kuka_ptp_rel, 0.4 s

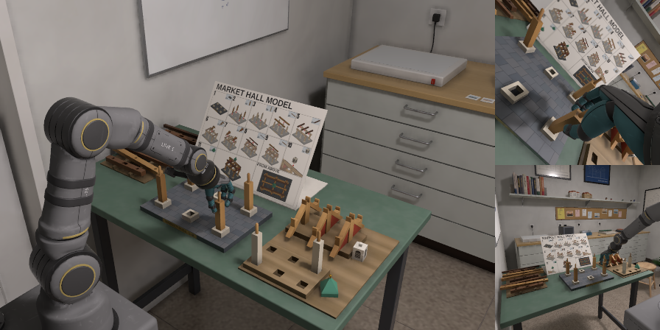R joints 12 9 13 121 -5 12 3, 503 19 105, 3 0 -100, 100 2 3, 26, tips 12 20 104, 18 59 106, 3 59 105. Torso joints 507. Base. Camera -295 -701 803, 69 54 -48, 62 -79 0

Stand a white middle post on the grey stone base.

PTP_REL {A1 2.00, A2 -4.53, A3 1.54, A4 -2.48, A5 4.40, A6 6.90, A7 -4.02}
GRIP(26.2)
